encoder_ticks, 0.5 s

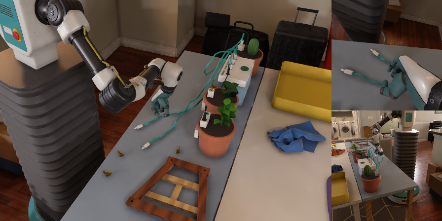R joints -20 52 110 62 -85 -58, 222 -408 864, -25 -40 -88, 20 87 -45, 15, tips 17 26 106, 17 68 108, 6 44 74, -10 40 66, -22 40 59. Torso joints 451. Base. Camera -688 -1110 1844, 62 46 -63, 61 -79 2
1817,2642,3304,2751,1086,1391,15,17,26,106,17,68,108,6,44,74,-10,40,66,-22,40,59,451,0,0,2048

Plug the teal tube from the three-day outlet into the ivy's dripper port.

1804,2715,3173,3029,1039,1191,15,17,26,106,17,68,108,6,44,74,-10,40,66,-22,39,59,451,0,0,2048
